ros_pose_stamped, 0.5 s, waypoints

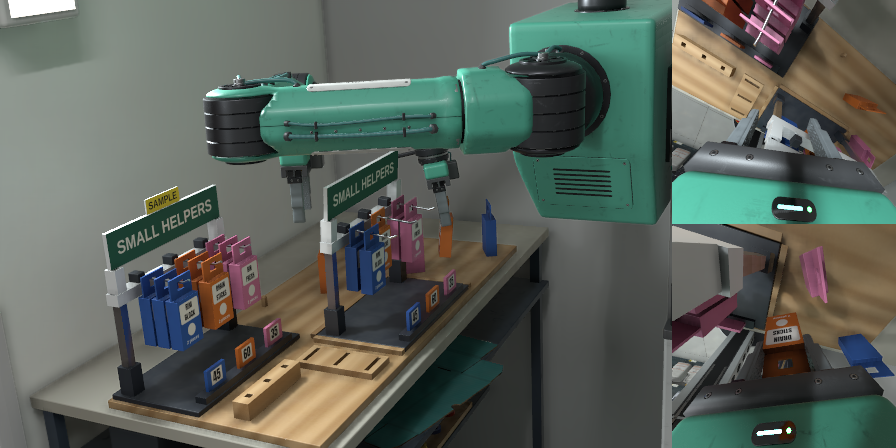R 437 -274 153, -16 2 -99, 42 -90 -8, 55. L 566 78 264, 0 0 -100, 38 -93 0, 72. Base. Camera -272 1444 724, 47 -83 -29, -88 -47 -8
right_pose: {position: {x: 0.4374, y: -0.2743, z: 0.1529}, orientation: {x: -0.973, y: -0.218, z: 0.076, w: 0.026}}
right_gripper: {position: 0.0554}
left_pose: {position: {x: 0.5664, y: 0.0782, z: 0.2642}, orientation: {x: -0.981, y: -0.194, z: -0.003, w: 0.001}}
left_gripper: {position: 0.0724}
base: {forward: 0.0000, left: 0.0000, turn_left: 0.000}

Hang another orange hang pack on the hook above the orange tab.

right_pose: {position: {x: 0.3914, y: -0.2567, z: 0.1864}, orientation: {x: -0.868, y: -0.494, z: 0.028, w: 0.027}}
right_gripper: {position: 0.0533}
left_pose: {position: {x: 0.5663, y: 0.0784, z: 0.2641}, orientation: {x: -0.981, y: -0.194, z: -0.003, w: 0.001}}
